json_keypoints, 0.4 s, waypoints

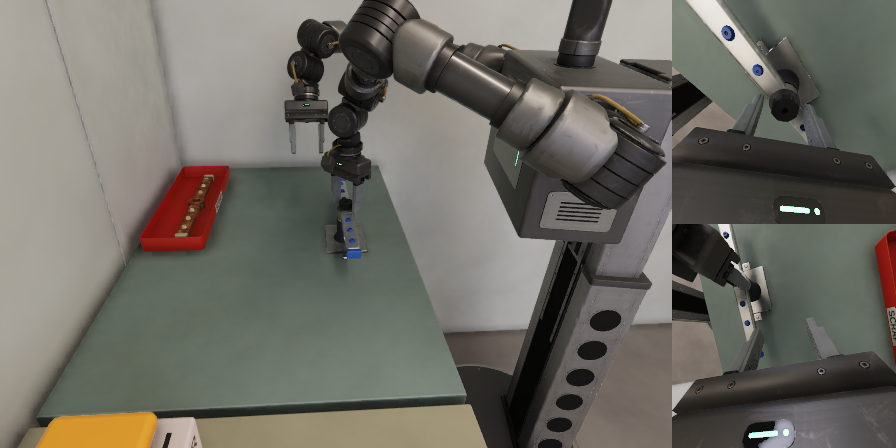R 581 -185 1044, -8 48 -87, 99 17 0, 60. L 465 -64 957, 0 0 -100, 79 -61 0, 55. Base. Camera 383 857 1442, 10 -85 -51, -99 -12 1
{"right": {"points": [591.1, -243.1, 1148.5, 541.4, -192.0, 1044.0, 620.5, -178.4, 1043.9]}, "left": {"points": [465.0, -64.0, 1077.4, 494.3, -86.6, 957.2, 435.2, -40.7, 957.5]}, "base": [0.0, 0.0, 0.000]}

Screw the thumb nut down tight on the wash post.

{"right": {"points": [590.9, -243.2, 1148.6, 541.3, -192.0, 1044.1, 620.4, -178.5, 1044.0]}, "left": {"points": [459.5, -42.8, 1138.3, 495.1, -68.5, 1020.5, 436.1, -22.6, 1016.5]}, "base": [-0.1, 0.0, 0.000]}
